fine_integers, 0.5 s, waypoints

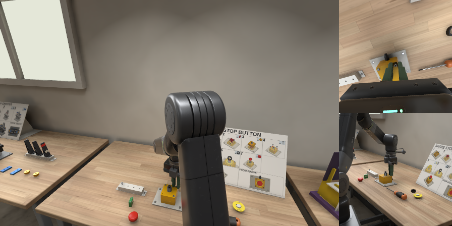R 453 261 69, 0 0 -100, -2 -100 0, 14. Base. Camera -85 41 639, 85 40 -34, 43 -90 0
45313,26068,6948,31367,-308,-44,1392,0,0,0

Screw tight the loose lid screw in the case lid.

45333,26029,6893,30395,7762,31,0,6,5,-1
